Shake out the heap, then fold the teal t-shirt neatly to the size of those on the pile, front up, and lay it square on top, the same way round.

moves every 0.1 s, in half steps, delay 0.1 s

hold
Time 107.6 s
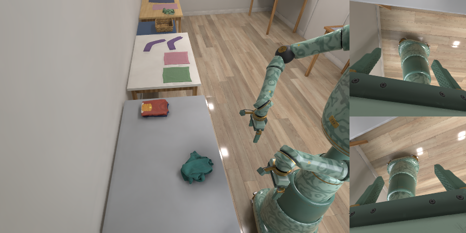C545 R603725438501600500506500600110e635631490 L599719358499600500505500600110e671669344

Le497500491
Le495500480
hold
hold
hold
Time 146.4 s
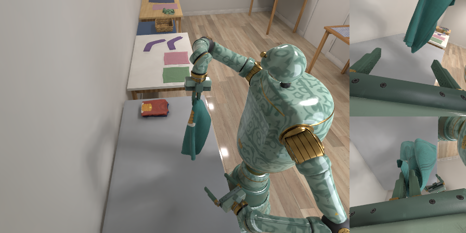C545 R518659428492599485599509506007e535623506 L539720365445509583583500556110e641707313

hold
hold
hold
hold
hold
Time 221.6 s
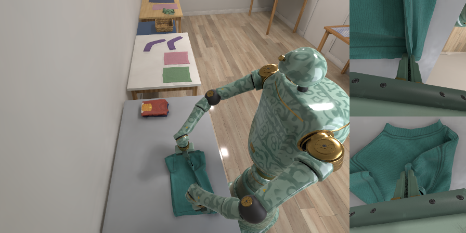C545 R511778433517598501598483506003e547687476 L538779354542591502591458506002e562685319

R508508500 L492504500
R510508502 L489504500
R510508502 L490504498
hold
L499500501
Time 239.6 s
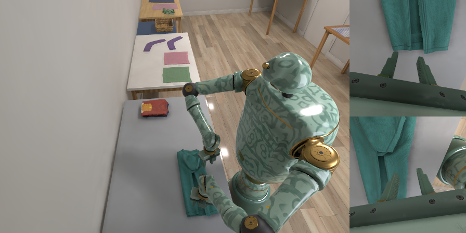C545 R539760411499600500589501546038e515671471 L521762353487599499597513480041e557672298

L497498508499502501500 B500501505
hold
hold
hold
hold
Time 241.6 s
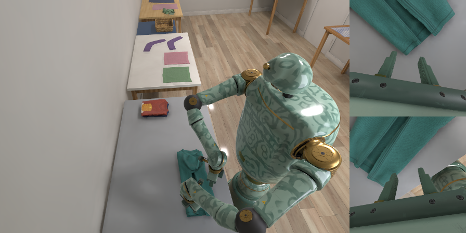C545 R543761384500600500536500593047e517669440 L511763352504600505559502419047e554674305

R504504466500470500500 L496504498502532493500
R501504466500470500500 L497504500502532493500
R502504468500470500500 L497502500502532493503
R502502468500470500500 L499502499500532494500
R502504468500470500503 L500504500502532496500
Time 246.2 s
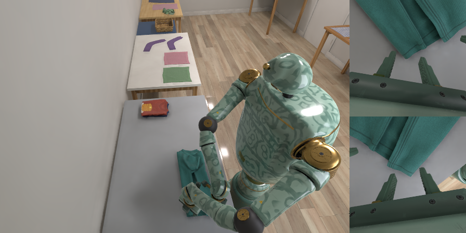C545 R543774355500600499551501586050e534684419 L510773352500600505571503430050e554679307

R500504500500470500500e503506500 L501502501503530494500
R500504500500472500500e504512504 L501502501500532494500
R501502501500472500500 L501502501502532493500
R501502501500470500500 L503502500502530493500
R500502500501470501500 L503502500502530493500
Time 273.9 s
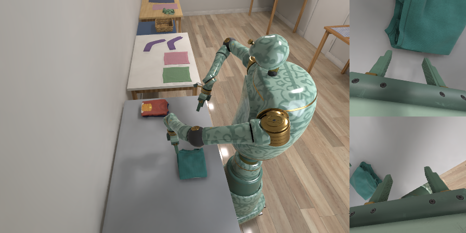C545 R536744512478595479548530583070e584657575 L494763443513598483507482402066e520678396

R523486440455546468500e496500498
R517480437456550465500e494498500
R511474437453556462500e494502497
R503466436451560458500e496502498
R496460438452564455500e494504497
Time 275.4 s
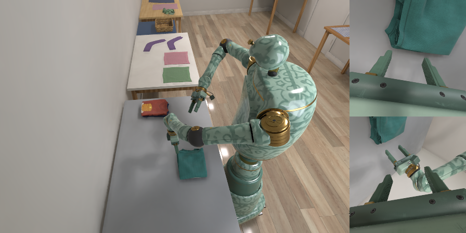C545 R515720481455547424520423440070e578658573 L494763443513598483507482402066e519678396

R445516544456582434500
R455526548459582434500e494506497
R468534553462580434500
R482544556463578435500
R493548554466576438500
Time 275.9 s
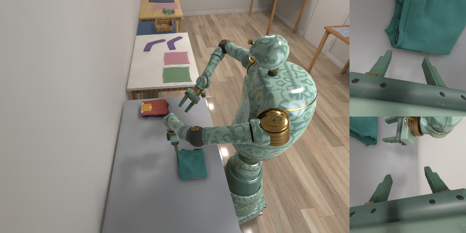C545 R503726494437557448437423491070e576658572 L494763443513598483507482402066e520678396

R506550550470574440500
R519550546475572441500
R529548539477568444500
R537544533480566447500
R543540528481562449500
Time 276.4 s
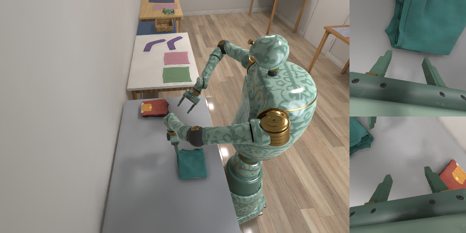C545 R507740507447580472424470557070e574658571 L494763443513598483507482402066e520678396

R548536524486556450500e494504497
R550530518488552453500
R552524511490548457500
R549518505492542460500
R547514503494536464500
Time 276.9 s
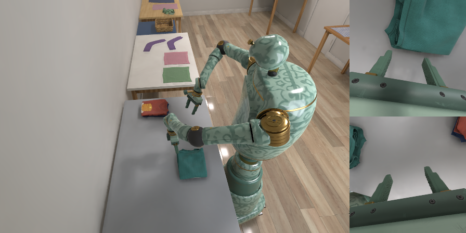C545 R520748512474595482457506590070e573659570 L494763443513598483507482402066e519678396

R544510500495532469500e497506497
R538506499498528472500e499506499
R535504499499524476500
R528502498499518482500
R520502498499514484500
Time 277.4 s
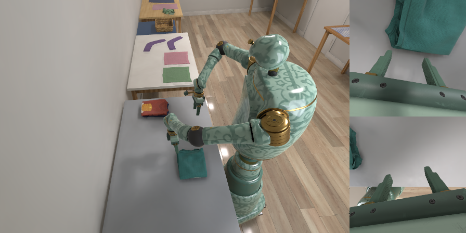C545 R531750512497599483488516598070e572659570 L494763443513598483507482402066e520678396

R514500498499510490500
R510498499500504494500
hold
hold
hold
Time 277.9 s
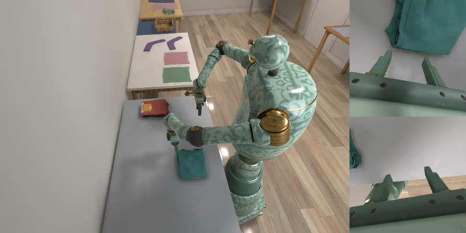C545 R533750512501599483493517598070e572659570 L494763443513598483507482402066e520678396

R500506483 L501500501
R499510465 L503502503
R498514446 L504504504
R496518432 L506506506
R498524422 L507506507
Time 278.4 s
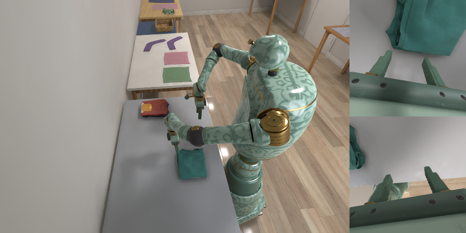C545 R533754501501599483493517598070e564662564 L494764444513598483507482402066e520678397

R498524416499502501500 L507506507
R499524415 L507506507
R499524415 L507508507500500500503
R496524415 L507508507
R496524415 L507506507
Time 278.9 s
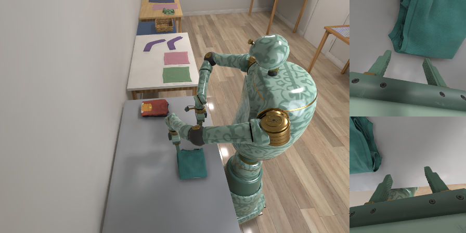C545 R532761478501599483494517598070e549671548 L496766446513598483507482402069e521680400

R499524415 L505506509
R501524417 L505506509
R499522421 L507506507
R497520428 L506506506
R497516442497500500500 L504504504
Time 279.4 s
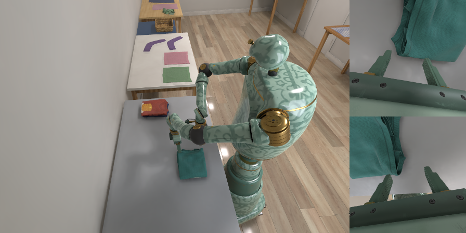C545 R531767456501599483494517598070e541679529 L497768448513598483507482402069e522682402

R500512459 L504502504
R499506479
hold
R501498499
hold
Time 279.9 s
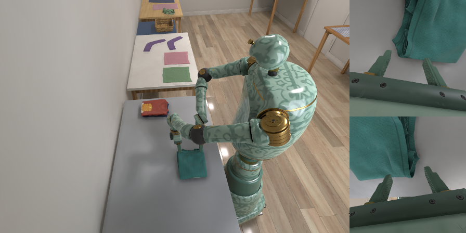C545 R531769451501598482494518598070e540682524 L498768449513598483507482402069e523682402

R501500501 L500502500
R500508500 L501508501503500500500
R500518497503500500500 L504516502
R502526496 L503526500
R500532494503500500500 L503532500503500500500
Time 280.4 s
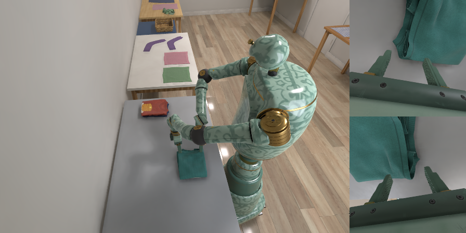C545 R531772450501599483494517598070e541684523 L498772449513598484507483402069e524684403

R499536496503500500500e499516479 L503534503
R499534496503500500500e501516477 L503534500503500500500
R499526496503500500500 L503528500
R500520497 L501520501501502501500
R501512499501500501500 L501510501
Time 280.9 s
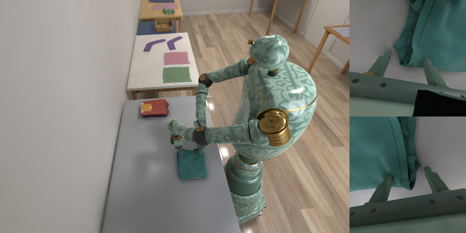C545 R531781449501599485494515599070e541688518 L498780449513598486506485401069e528689406

L501504501501500501500
hold
hold
L501498499
hold
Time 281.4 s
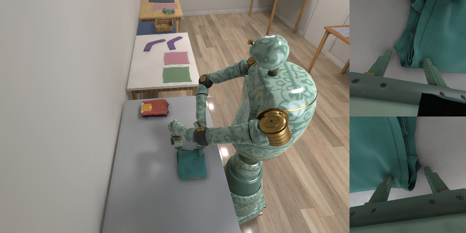C545 R531781449501599486494514599070e542688517 L499780450513598487506486401069e528690406

hold
hold
R501500499 L500502500
R501502499 L501504499
R501504499 L503504500
R500504500 L501504499
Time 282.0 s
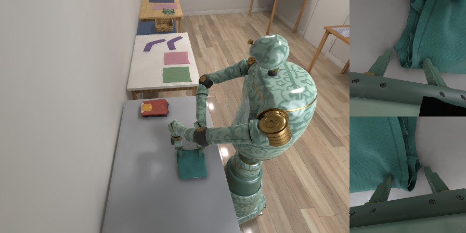C545 R531782449501599486494514599070e542689517 L499781449513598487506486401069e528690406

R500504500
R501504499500500500490 L501502499500500500491
R503502494496500498500 L502502496496500498500
R502500493492500500490 L500500494493500498490
R500500492492500500500 L502500493492500500500
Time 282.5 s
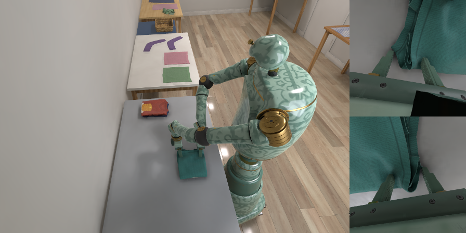C545 R531783448501599483494517598050e542690518 L499782449514598484506483402050e530691408

R500500492492500500490 L502502490492500500490
R500502489492500500500 L502502487492500500500
R502504490492500500490 L502502490492500500490
R502504490492500500500 L502504487492500500500
R500502492494500500490 L502502490492500500490
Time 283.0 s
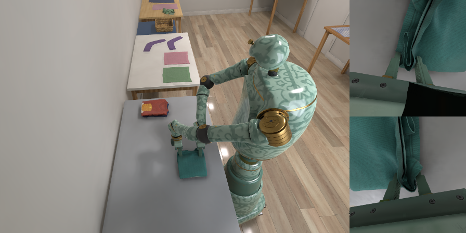C545 R531783446501597475494525597030e544692519 L499782447514596477507476403031e532691412

R500502492497500500500 L502502487
R500502492500500500490 L502500490497500500490
R502502490500500500500 L500500489500500500500
R502502493500500500493 L502502490500500500494
R502502490500500500493 L500502492500500500494
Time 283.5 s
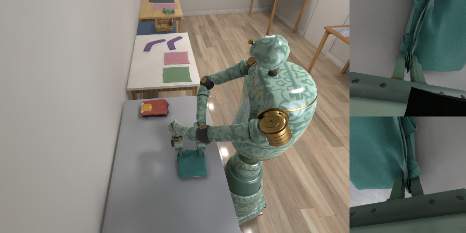C545 R531782443501596474494527596009e544692518 L499782444514596475506474404008e531691410

R502504493 L500502492
hold
hold
hold
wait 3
R502496496503500500500 L500494497503500500500
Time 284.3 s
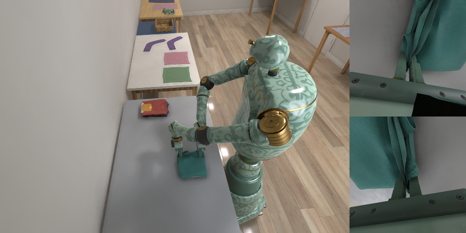C545 R531782442501596474494526596008e544692518 L499782443514596475506474404008e530691409

R503488494 L500484494506500500500
R502478493506500500500 L500474492507500502500
R502468493508500500500 L500466492507500502500
R502462490510500499500 L502460493508500500500
R502458490508500500500 L502458493510500499500
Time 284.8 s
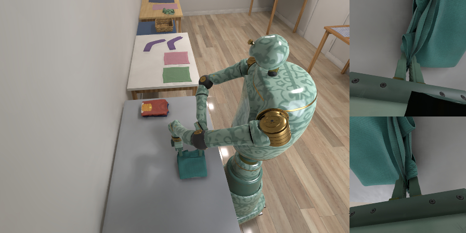C545 R532776441501598479494521598007e541688515 L499775441513597481507480402008e523686397

R500460492508500500500 L502460490508500500500
R502464493508500500500 L502462490507500499500
R502470493507500499500 L502470493507500499500
R502478496504500499500 L500478497
R503488497503500500500 L501488499
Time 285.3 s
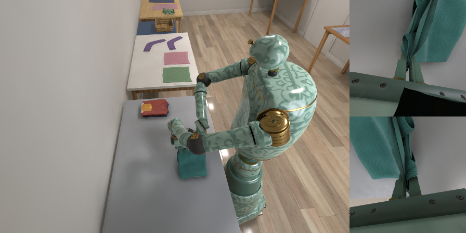C545 R532767439501599486494514599007e537681512 L499766439513598487506486401008e519680387

hold
R500500500
hold
hold
R502488496503500500500 L500488497503500500500
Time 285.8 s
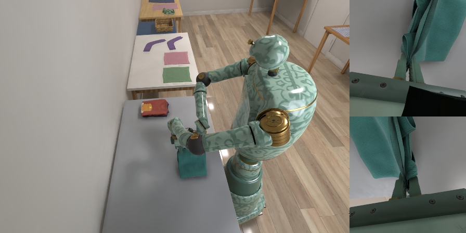C545 R532766439501599487494513599007e537681511 L500765439513598487506486401008e519680387

R502478493504500502500 L502474493506500500500
R502466487508500503500 L500460489510500502500e488470459
R502456487511500503500 L500450486511500500500e488464450
R502448490514500503500 L500440486514500500500e490464449
R500444494514500503500 L502436487514500500500
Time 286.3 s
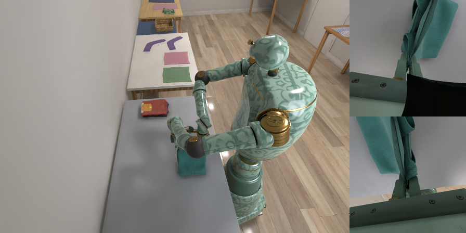C545 R532757436499600495494505600007e534673506 L499754436512599496506495400008e517673376

R501440499514500503500 L502432490514500500500
R501438501516498502500 L500432492516498499500
R500436506517494503500 L499434496517494500500
R497436508520490503500 L496436498518490502500
R493436515521486502500 L494434500520486500500
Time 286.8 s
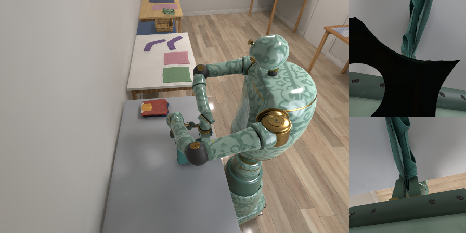C545 R531740437495599510489490599007e531657499 L499736434510599512510511401008e517664362

R491438522521482502500 L493436501520482500500
R489442527520482503500 L493442504520482503500
R488450528520482503500 L491450505518482505500
R487462527517478503500 L493462504515478505500
R485474525513476505500 L493474504511476503500
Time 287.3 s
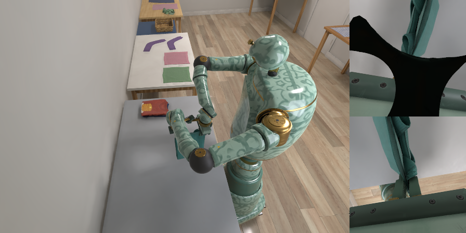C545 R528725444489596525473473592007e531643496 L497721435503595530527528408007e520660351

R484478526510476504500 L493480504511474503500
R481480529510474504500 L493480504510474504500
R481482532510474504500 L493482504510474504500
R479482533510474504500 L494482506510474504500
R478482532510474504500 L494484506510474504500
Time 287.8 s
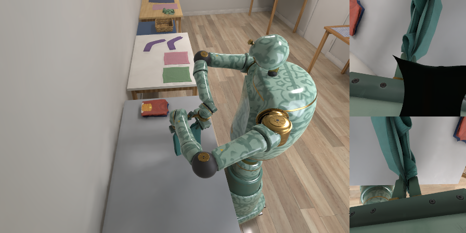C545 R522720452478593529453464580007e532639502 L495716436491592538547538420007e522658347

R477484533511476506500 L493484504510476504500e504490490
R478488532508476506500 L493486504508476506500
R477488531507474507500 L494488506506474506500
R477488528507474507500 L496488507506474506500
R477488528507474507500e502508537 L494488508506474506500
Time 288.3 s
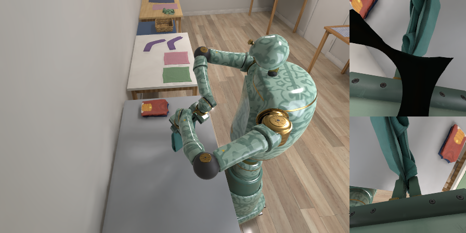C545 R516717460466589529438455564007e532638510 L493713438477589541562545436007e522656346

R474490528506474506500 L494490506506474506500
R472492526506474506500 L496490507507474507500
R472490526507474507500 L496490510505474509500
R472492526507474507500 L496494510504472507500
R471494525504474507500 L496494510506472506500
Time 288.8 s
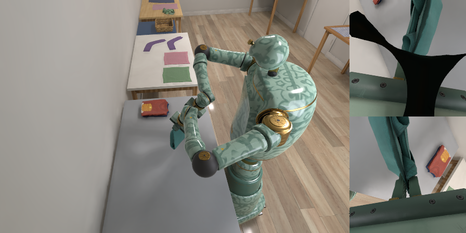C545 R508715467454586524427448545007e534641521 L491710440462585538572552455007e521656348

R470496523504474507500 L496496510504474507500
R470496523504474507500 L496498510503474509500
R470498520503474509500 L496498510503474509500
R470498520503474509500 L496498510503472506500
R468498519503474509500 L497498508503472506500
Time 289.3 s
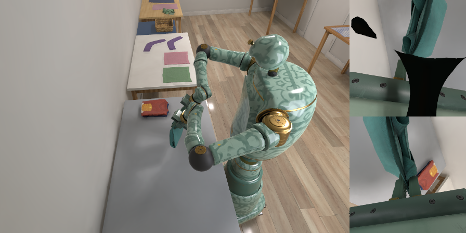C545 R499714473444582514422442525007e538646534 L490710443449581529578558476007e518657355

R470498518501474507500 L496498510501474507500
R468498516501474507500 L497498511501474507500
R468500516501474507500 L497498511501474507500
R471500513501476507500 L498500510501476507500
R477498511503482506500 L500500508500482506500
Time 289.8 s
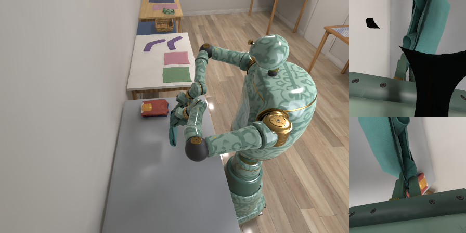C545 R490714478437578500422437504007e544651544 L489710446438577516577564496007e515656365

R484498507501486504500 L500500506501486504500
hold
R499500501
hold
hold
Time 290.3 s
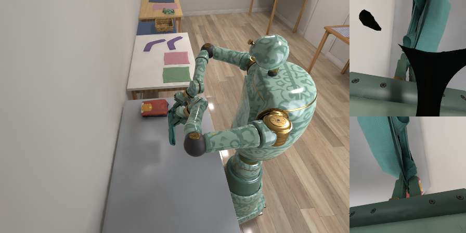C545 R489714478436577497423436500007e545652546 L489710446436576513576565500007e515656368

hold
hold
hold
hold
hold
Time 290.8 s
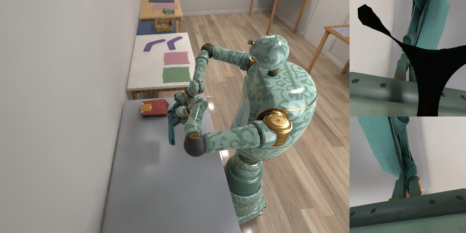C545 R489714478436577497423436501007e545652546 L489710446436576513576565500007e515656368

hold
hold
hold
hold
B500499500
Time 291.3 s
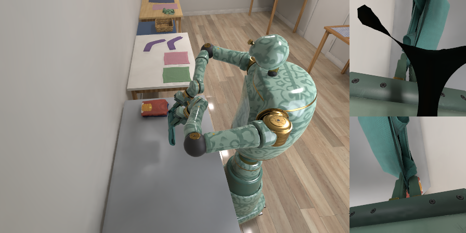C545 R489714478436577497423436501007e545652546 L489710446436576513576565500007e515656368

B502493500
B506482501
B509471502
B512461503
B515453503
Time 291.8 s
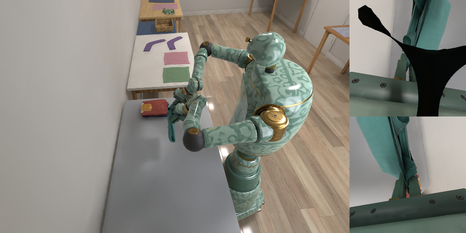C545 R486714492436577497423436500007e543652558 L486710460436576513576565500007e513656380

R501498501 B517446504
B518441504
B519438504
B520438504
B520439504
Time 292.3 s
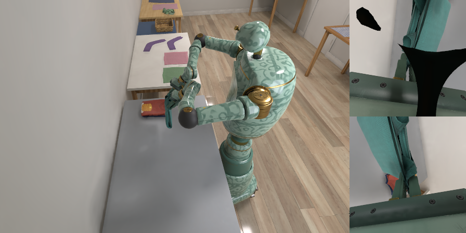C545 R480714521436577496423436499007e535652590 L481710489436576512576565501007e509656411

B518443504
B516449503
B514456503
B511465502
B507475502
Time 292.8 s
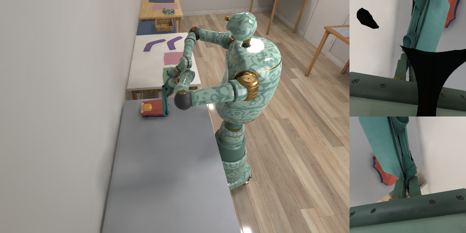C545 R474714547436577495423436498007e529652616 L475710515436576511576565502007e504656437

B504486501
hold
hold
hold
hold
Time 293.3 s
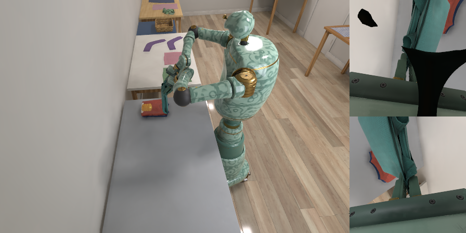C545 R474714549436577495423436498007e528652620 L475710517436576511576565503007e504656441

hold
L501498501
hold
hold
hold
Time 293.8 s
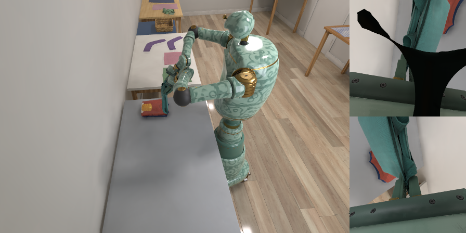C545 R474714550436577495423436498007e528652620 L475710518436576511576565502007e504656441

hold
hold
hold
R489498505 L491500505
R477498514500500503500 L478500512500500503500
R464500520 L464500520500498503500
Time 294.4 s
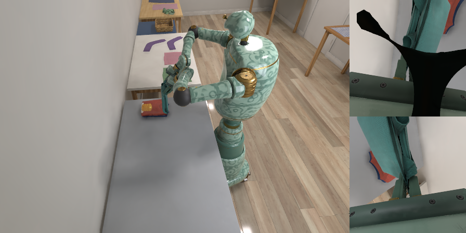C545 R472714550436577495423436498007e528652620 L473710518435576511576565502007e504657442

R456502526501498504500 L456500526500498503500
R447504528500498506500 L450502529500498506500
R444506531500498506500 L446504530501498507500
R443506530500498506500 L443506530501498507500
R443508530501498507500 L443510530500500506500
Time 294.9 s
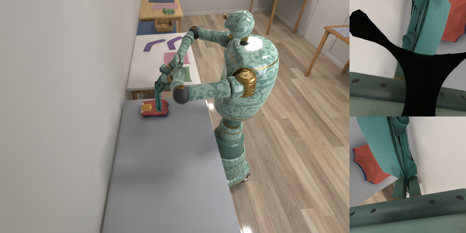C545 R458715558433574494426433497007e529654622 L460711526432573509573568503007e503659450

R443512530501498507500 L444512528500500506500
R443514527498498507500 L444514528501498507500
R444516526500498508500 L446516527501498507500
R444518526501498507500e490512484 L444518526500498508500
R443522524500498508500e488512481 L443520524500498508500
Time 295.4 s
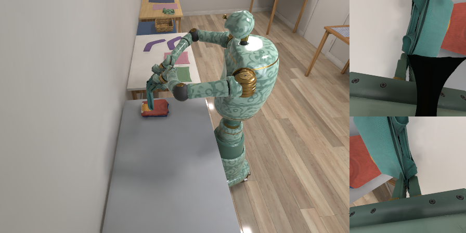C545 R443720565429570493430429496007e528658619 L444715533429569508570571504007e503664462

R444524523500498508500e488520478 L444524523500498508500
R447528520501500507500 L447528520500500508500
R447530517500500506500 L449530519501500507500
R456536515500498506500 L456536515501500504500
R464538512 L464536512501500504500
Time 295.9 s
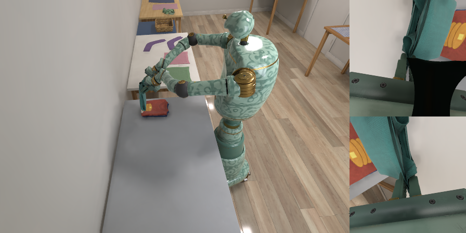C545 R427728571425566492434425496007e524665612 L429723539425565507566575504007e507670476

R474534508500500503500 L474532508
R483524502 L483524505500500503500
R493512501 L490512501
R499502501
hold
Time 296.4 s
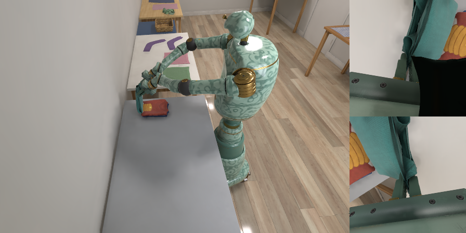C545 R422734573424565491436424495007e523669607 L424730540423564507564576504007e510674483

hold
L501498499
hold
hold
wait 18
R503506497500502500500 L503506497
